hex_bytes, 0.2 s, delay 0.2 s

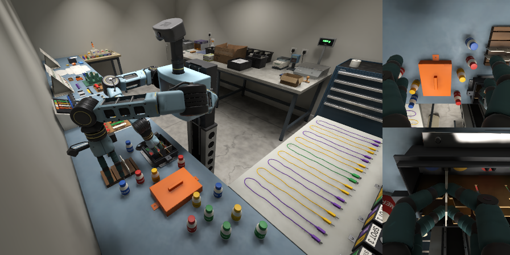R -213 702 767, 24 95 19, -63 0 78, 0, tips 19 -6 130, 19 7 130, -19 6 130, -19 -7 130. L -303 463 434, 0 100 0, -62 0 79, 112, tips 19 66 131, 19 -66 131, -19 -66 131, -19 66 131. Base. Camera 768, -2 57 82, 100 3 0

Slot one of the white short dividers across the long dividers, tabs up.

7C08067508067FF81BDE680079480880087780780086F808800797807800800800800800800000800800800800800800800800800800800800800800800
